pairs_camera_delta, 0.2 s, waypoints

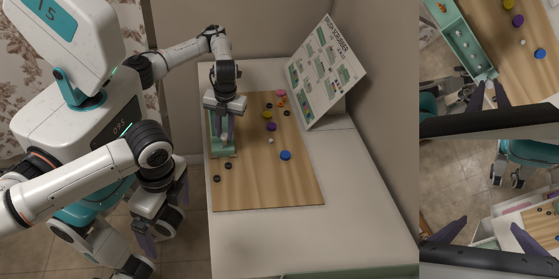R -88 182 710, 2 68 73, 42 -67 61, 128. L 51 -18 1125, 3 68 73, 94 23 -25, 27. Base. Camera 926, -2 -68 -73

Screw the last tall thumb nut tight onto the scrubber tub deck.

R: position x=+0 y=+0 z=+0 rotation rx=-0.1 ry=+0.0 rz=+0.0 | L: position x=-3 y=+1 z=+4 rotation rx=+0.2 ry=-1.1 rz=-0.3 grip=-27 | base forward=+0 left=+0 turn_left=+0.0
